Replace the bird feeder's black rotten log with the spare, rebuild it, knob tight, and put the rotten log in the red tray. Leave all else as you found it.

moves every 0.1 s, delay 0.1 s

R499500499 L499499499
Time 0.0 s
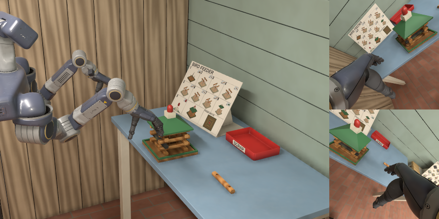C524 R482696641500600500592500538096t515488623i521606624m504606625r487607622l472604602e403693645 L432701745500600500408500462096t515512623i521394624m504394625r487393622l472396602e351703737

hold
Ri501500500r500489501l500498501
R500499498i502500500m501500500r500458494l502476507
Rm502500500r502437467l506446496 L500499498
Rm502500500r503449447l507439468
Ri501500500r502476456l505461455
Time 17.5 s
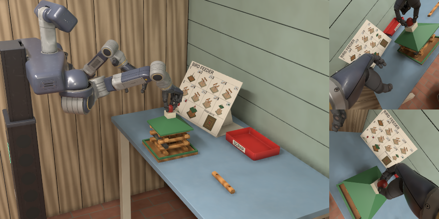C524 R508699716500600499543501590019t516528624i524563625m506562625r490542557l478542552e434672712 L465696762500600500400500493060t515491625i524416626m506415625r490460566l479461560e394696799

R500500498500448501500e541465491
R500500498500447500500e536457489 Le499500500
R500500498501447500500e534455485
R499501498500448500500e532452481
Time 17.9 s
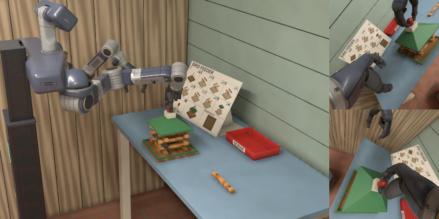C524 R508699716499600500476500597019t517529624i524563625m506562625r490542556l478541551e447660709 L465696762500600500400500493060t515491625i524416626m506415625r490460566l479461560e394695799

R499501499500448500500e528455477
R499500499500451500500e527465475
R500500499500458500500e524474474
R500500499500474499500e516484482
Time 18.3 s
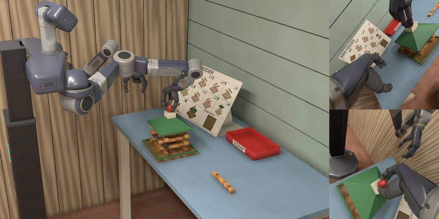C524 R508699716499600500415499553019t516529624i524563625m506562625r490542556l478541551e459641700 L465696762500600500400500493060t515491625i524416626m506415625r490460566l479461560e394695799

R500499499500490499500
Rt499523491r500501499
hold
Rt499520493i498489496m499491496r500501500
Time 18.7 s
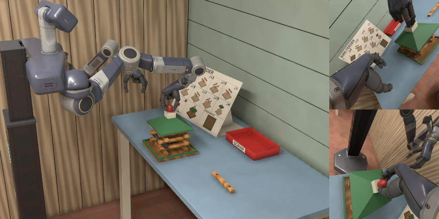C524 R508699716499600500405499531019t516529624i524563625m506563625r490543556l478541551e463637696 L465696762500600500400500493060t515491625i524416626m506415625r490460566l479461560e394696799

Rt499509498i499495499m500496499r500500501
Rt500499500i500501500m500501500r500499500
Rt500498500i500502500m500502500
Rt500497500i500503500m500503500
Rt500496500i500503500m500504500
Rt500490500i500510500m500510500r500499502l501498502
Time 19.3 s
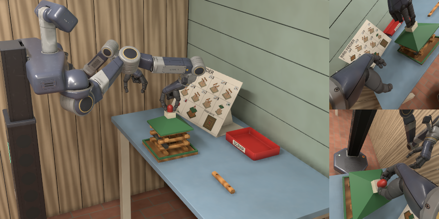C524 R508699716499600500405499531024t516526624i524566626m506565625r490542556l478541551e463637696 L465696762500600500400500493060t515491625i524416626m506415625r490460566l479461560e394695799

Rt499491500i500511500m500511500r500498506l501498505
Ri500508500r500499505
hold
Rr500500502l500500502
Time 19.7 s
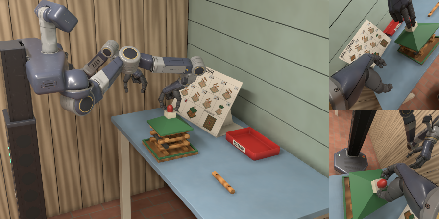C524 R508699716500600500405500531044t516517624i524577626m506576625r490540561l479539555e462637696 L465696762500600500400500493060t515491625i524416626m506415625r490460566l479461560e394696799

Rr500500502
Rr500500502l500500502
Rr500500502
Rr500500502l500500502
Rr500500502
Rr500500502
Rl501500501
R499496499e502497499 L499495499e500496500
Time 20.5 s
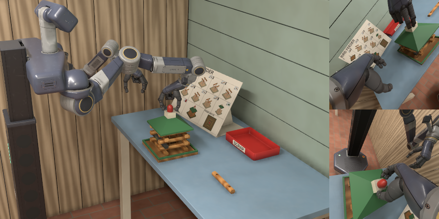C524 R508699716499600500405500531046t515516624i524577626m506577625r490541565l478539559e462637696 L465696762500600500400500493060t515491625i524416626m506415625r490460566l479461560e394696799

R499489499e502490499 L499488499e500489500
R499480498e502483499 L499480499e501482500
R499475498e502480499 L499475498e502477501
R499474498e502479499 L500474498e503476501
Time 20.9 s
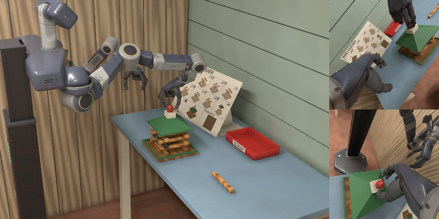C524 R508694716500600500405500531046t515516624i524577626m506577625r490541566l479539559e462632696 L465691762500600500400500493060t515491625i524416626m506415625r490460566l479461560e394691799

R499477499e502480499 L500477499e502478500
R499479499e502481499 L500479499e500480500
R499483499e502483499 L499483499e498483499
R499491498e503489500 L499490498e496490498
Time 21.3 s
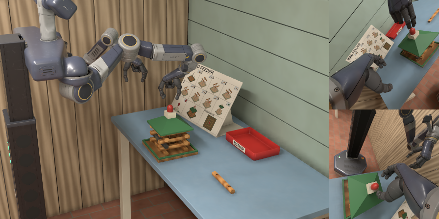C524 R508683716500600500405500531046t515516624i524577626m506577625r490541566l479539559e462621696 L465680762500600500400500493060t515491625i524416626m506415625r490460566l479461560e395679799

L499497498e498497499
hold
hold
hold
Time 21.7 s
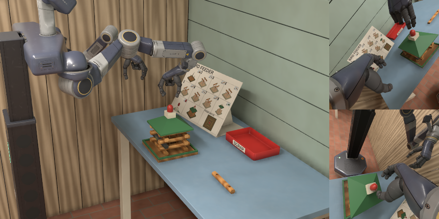C524 R508682716499600500405500531046t515516624i524577626m506577625r490541566l479539559e462620696 L464679762500600500400500493060t515491625i524416626m506415625r490460566l479461560e394678799

hold
hold
R501498498501501499500
R503498498
R505497497501502499500
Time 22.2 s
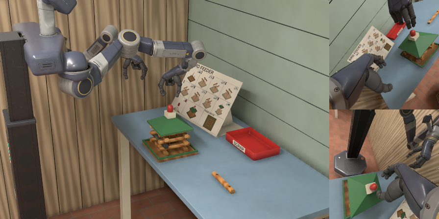C524 R508681716500600500405500532046t515516624i524577626m506577625r490541566l479539559e463619695 L465678762500600500400500493060t515491625i524416626m506415625r490460566l479461560e394678799

R507496497501504498500e504505499
R510494496502505497500e503507500
R511493496502506497500e505506498
R513492495502506496500e506504497
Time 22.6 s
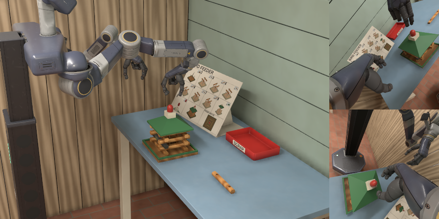C524 R512680715503600502407502537046t515516624i524577626m506577625r490541566l479539559e463621695 L465678762500600500400500493060t515491625i524416626m506415625r490460566l479461560e394678799

R515491495503507495500e506506498
R517489494503508495500e507506496
R519487494504508494500e509505495
R520486494504507493500e508508496
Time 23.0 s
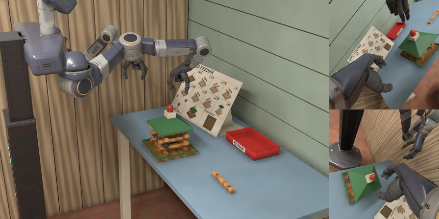C524 R520675713511599505413507548046t515516624i524577626m506577625r490541566l479539559e466623694 L465678762500600500400500493060t515491625i524416626m506415625r490460566l479461560e394678799

R520485494504508493500e508509496
R520483494504508493500e509508494
R520480494504507492500e509508494
R520479494505507492500e509509493
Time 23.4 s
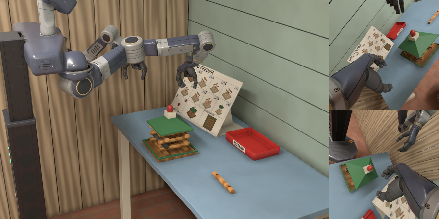C524 R529669712521597509419512557046t515516624i524577626m506577625r490541566l479539559e468625693 L465678762500600500400500493060t515491625i524416626m506415625r490460566l479461560e394678799

R519478494505506492500e511508491
R518478495504505491500e509509492
R516477497504505491500e510509492
R514477498504504492500e509509490
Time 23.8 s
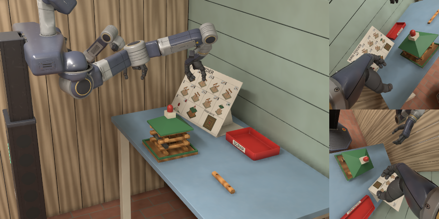C524 R538660710534593512426518565046t515516624i524577626m506577625r490541566l479539559e472629690 L465678762500600500400500493060t515491625i524416626m506415625r490460566l479461560e394678799

R511478499504503492500e511508490
R509479501504501492500e511510489
R507481503503500493500e511511487
R504484505502500494500e512509487
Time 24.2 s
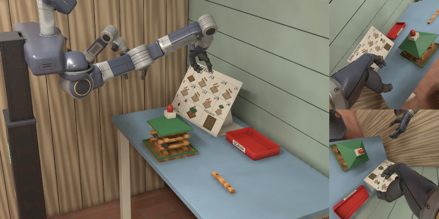C524 R544650711545588516432523570046t515516624i524577626m506577625r490541566l479539559e476633686 L465678762500600500400500493060t515491625i524416626m506415625r490460566l479461560e394678799

R501486506502499495500e510509487
R499489507502498496500e511508486
R496493508501497497500e511508486
R494497508500496499500e510506485
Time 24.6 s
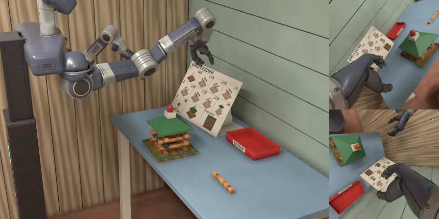C524 R546644714551584518433526569046t515516624i524577626m506577625r490541566l479539559e480637681 L465678762500600500400500493060t515491625i524416626m506415625r490460566l479461560e394678799

R493501508499496500500e508507485
R491504507499496501500e509506486
R490508507499496503500e508506485
R489512506498496504500e508506484
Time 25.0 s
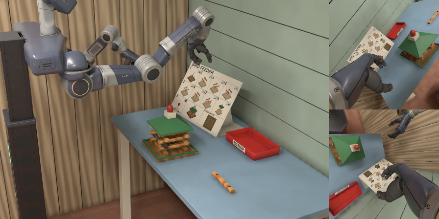C524 R543644718551584519429528565046t515516624i524577626m506577625r490541566l479539559e484640675 L465678762500600500400500493060t515491625i524416626m506415625r490460566l479461560e394678799

R488514505497496505500e508503484
R487516504497496507500e507502485
R487519502497497508500e506503485
R488519500497498508500e504504486
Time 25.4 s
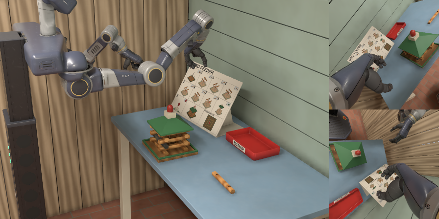C524 R537651721542589517423525559046t515516624i524577626m506577625r490541566l479539559e488643667 L465678762500600500400500493060t515491625i524416626m506415625r490460566l479461560e394678799

R488520499497498508500e505502487
R488520498497498509500e504500487
R488520496496499509500e503500488
R488519495496500509500e502501490
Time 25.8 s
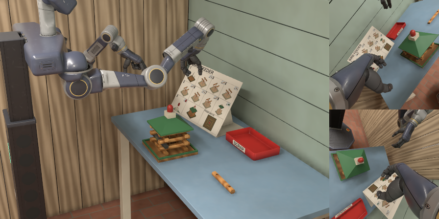C524 R533660721531594513419519556046t515516624i524577626m506577625r490541566l479539559e490644662 L465678762500600500400500493060t515491625i524416626m506415625r490460566l479461560e394678799

R488519494497501510500e502503491
R489517494497501509500e502501491
R491516494497501508500e502499493
R491514494497501508500e501499495
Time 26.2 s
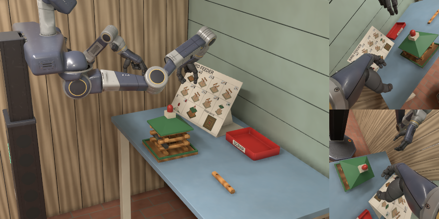C524 R527669718517598507418511556046t515516624i524577626m506577625r490541566l479539559e491645656 L465678762500600500400500493060t515491625i524416626m506415625r490460566l479461560e394678799

R492513493498501508500e501500496
R492512493498501507500e501501496
R493510494498502505500e502500496
R494509495498502505500e501499497
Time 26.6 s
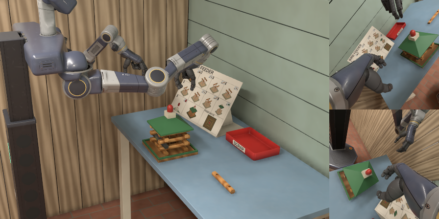C524 R524674716507600503418504557046t515516624i524577626m506577625r490541566l479539559e492646654 L465678762500600500400500493060t515491625i524416626m506415625r490460566l479461560e394678799

R495506496499501504500e500500499
R496505496499501503500
R497503497
R497502498499500501500e500497501
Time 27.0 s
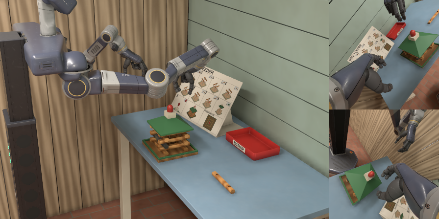C524 R523678714501600501419501559046t515516624i524577626m506577625r490541566l479539559e492647652 L465678762500600500400500493060t515491625i524416626m506415625r490460566l479461560e394678799

R498500499500500501500
hold
hold
hold
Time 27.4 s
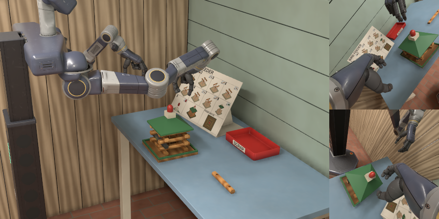C524 R522678714500600500419500559046t515516624i524577626m506577625r490541566l479539559e492646652 L465678762500600500400500493060t515491625i524416626m506415625r490460566l479461560e394678799

Re500495500
Re501491499
Re501489497
Re500488497 Le500500500
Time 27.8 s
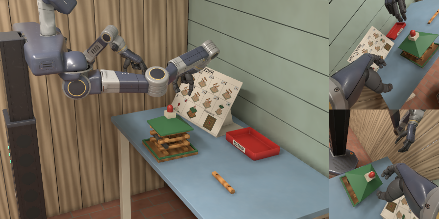C524 R522678714500600500419500559046t515516624i524577626m506577625r490541566l479539559e492643651 L465678762500600500400500493060t515491625i524416626m506415625r490460566l479461560e394678799

Re500488499
hold
Re500495502
hold
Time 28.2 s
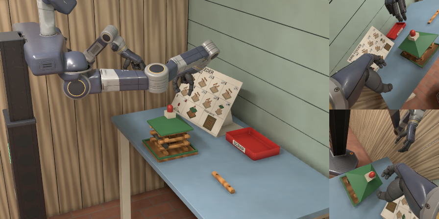C524 R522678714500600500419500559046t515516624i524577626m506577625r490541566l479539559e492640650 L465678762500600500400500493060t515491625i524416626m506415625r490460566l479461560e394678799

hold
R496501499500502500500t500501500i500499500m500499500
R493503499500506500500t500505499i499496499m500497499r500500499
R490505499500510500500t500501500i500498500m500499500r500499500
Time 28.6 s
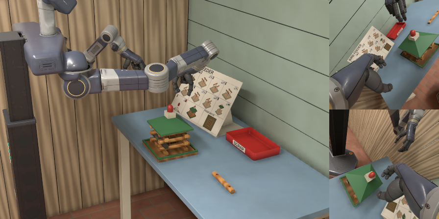C524 R522679714500600500421500561045t515517624i524577626m506577625r490541566l479539559e493640648 L465678762500600500400500493060t515491625i524416626m506415625r490460566l479461560e394678799

R488506500500513500500
R486508500500516500500i500501500
R485509501500517500500e499508473
R485509501500517500500
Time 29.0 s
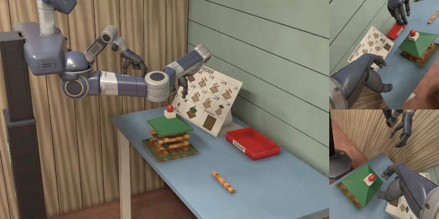C524 R516683715500600499438501578043t515518624i524575625m506576625r490540566l479539559e493645634 L465678762500600500400500493060t515491625i524416626m506415625r490460566l479461560e394678799

R484508501500518500500r500501500
R485508500501518500500
R486510500501516500500
R489512500500512500500
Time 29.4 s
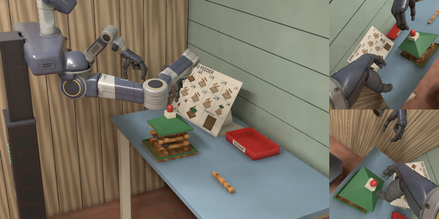C524 R510686715500600500458500591043t515517624i523575625m506576625r490540566l479539559e492647626 L465678762500600500400500493060t515491625i524416626m506415625r490460566l479461560e394678799

R492515501500508500500e497505490
R495518501500504500500e498507495
R498520500e498510498
R499519499
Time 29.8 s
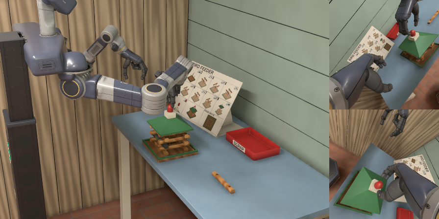C524 R508695715500600499467501595043t515517624i523575625m506576625r490540566l479539559e490651621 L465678762500600500400500493060t515491625i524416626m506415625r490460566l479461560e394678799

R499515499501503500500
R499508499501516500500
R499502499500530500500e496490482
R499499499500537499500
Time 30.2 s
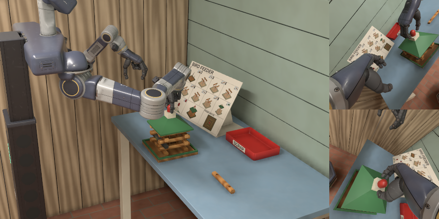C524 R508699715500600500484500599043t515517624i523575625m506576625r490540566l479539559e489653619 L465678762500600500400500493060t515491625i524416626m506415625r490460566l479461560e394678799

R498499499500538499500
R498499500500537500500
R499499500500538501500e502485504 Le500500500
R499499500500538500500
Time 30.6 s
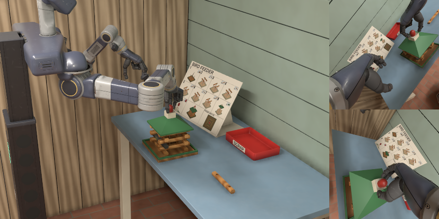C524 R508699715500600499539501592043t515517624i523575625m506576625r490540566l479539559e488644613 L465678762500600500400500493060t515491625i524416626m506415625r490460566l479461560e394678799

R499499500500540500500
R499500500500544500500
R499500500500547500500e509495539
R500499500500549499500 Le500501500
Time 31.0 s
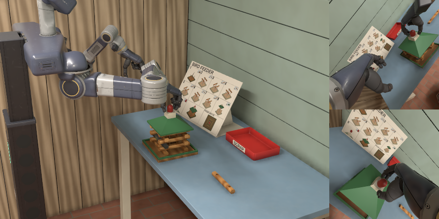C524 R507699715499600500590501543043t515517624i523575625m506576625r490540566l479539559e492640625 L465678762500600500400500493060t515491625i524416626m506415625r490460566l479461560e395678799

R500499500499551499500
R499499500499551500500
R498501499499551501500e499508550
R498501498499552501500e495490549
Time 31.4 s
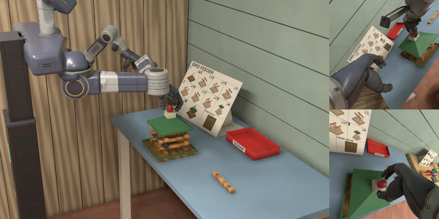C524 R508699716500600501595500469043t515517624i523575625m506576625r490540566l479539559e493641646 L465678762500600500400500493060t515491625i524416626m506415625r490460566l479461560e394678799

R498501499499549500500e491476547
R498499499499544500500e488471542
R498498499499533500500e489479529
R499497499500516500500
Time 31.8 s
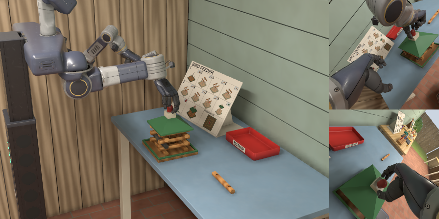C524 R508699716500600500558499418043t515517624i523575625m506576625r490540566l479539559e488631663 L465678762500600500400500493060t515491625i524416626m506415625r490460566l479461560e394678799

hold
hold
hold
hold
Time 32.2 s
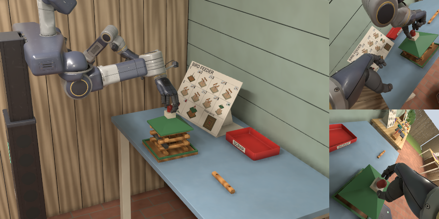C524 R508699715500600500555500416043t515517624i523575625m506576625r490540566l479539559e488631663 L465678762500600500400500493060t515491625i524416626m506415625r490460566l479461560e394678799

R500500500t500503500i500497500m500496500e499498502
R501500500t500505500i500495500m500495500e498495503
R500500500m500495500e498495503
Rt500504500i500496500m500495500e499498501
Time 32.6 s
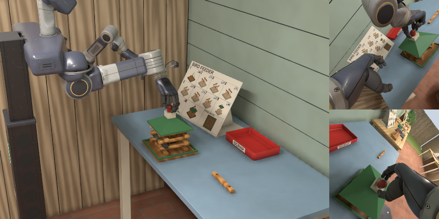C524 R508699716500600500555500417037t515521624i523572625m506572625r490540566l479539559e488629664 L465678762500600500400500493060t515491625i524416626m506415625r490460566l479461560e394678799

Rt500503500i500496500m500495500
Rt500503500i500496500m500495500
Rt500504500i500496500m500495500
Rt500504500i500496500m500495500
